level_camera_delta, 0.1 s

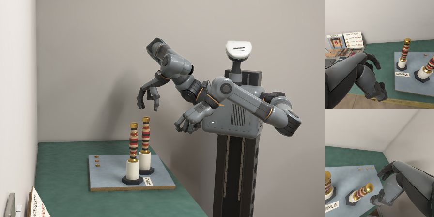R -48 338 1848, 0 100 0, -79 0 62, 61, tips 17 8 124, 27 86 125, 6 85 125, -13 40 67. L 111 390 1639, -18 90 39, 77 -11 63, 25, tips 18 -18 108, 26 -74 109, 6 -44 75, -13 -40 66. Camera 648, 1 18 98, 100 -4 0

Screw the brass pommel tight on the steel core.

R523500520500500500501t499500500i500500500m500500500r500500500 L500500500t500500500i500500500m500500500r500500500
